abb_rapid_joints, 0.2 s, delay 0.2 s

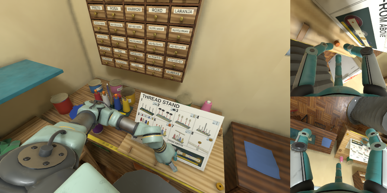R joints 154 56 -113 103 -111 150 76, 336 -339 1405, 0 0 -100, 0 100 0, 142, tips 0 -82 147, 71 41 147, -71 41 147. L joints 50 44 -85 126 -154 72 56, 369 73 900, 17 -44 -88, 97 -8 23, 32, tips 0 23 146, 22 -12 147, -20 -12 146. Torso joints 491. Base. Camera 95 47 1536, 63 43 -65, 57 -82 0
T_ROB_R: MoveAbsJ [154.4,56.4,-113.2,102.6,-110.8,149.8,76.0], vmax, fine, tool0;
T_ROB_R: g_MoveTo 142.1;
T_ROB_R: Set_thumb [0.0,-81.8,146.7];
T_ROB_R: Set_index [70.7,40.8,146.7];
T_ROB_R: Set_middle [-70.7,40.8,146.7];
T_ROB_L: MoveAbsJ [50.3,43.7,-85.3,126.0,-153.7,71.6,56.2], vmax, fine, tool0;
T_ROB_L: g_MoveTo 31.8;
T_ROB_L: Set_thumb [0.0,23.2,146.2];
T_ROB_L: Set_index [21.7,-12.3,146.8];
T_ROB_L: Set_middle [-20.0,-12.3,146.3];
Set_torso [491.2];
Set_base [0.0,0.0,0.0];

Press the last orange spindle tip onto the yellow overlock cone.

T_ROB_R: Set_middle [-70.7,40.8,146.8];
T_ROB_L: MoveAbsJ [53.1,43.0,-85.9,127.2,-152.9,75.5,55.5], vmax, fine, tool0;
T_ROB_L: g_MoveTo 30.4;
T_ROB_L: Set_thumb [0.0,23.3,146.1];
T_ROB_L: Set_index [19.8,-11.9,146.1];
T_ROB_L: Set_middle [-20.4,-12.8,146.3];
Set_base [-0.1,0.1,0.0];
